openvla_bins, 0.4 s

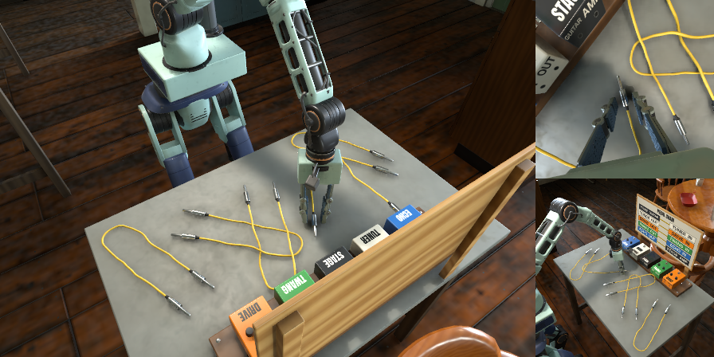R 118 91 913, 1 78 63, -100 -1 3, 34. Base. Camera 769, -2 -66 -75

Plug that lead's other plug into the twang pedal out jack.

129 128 128 128 128 128 0 128 128 128
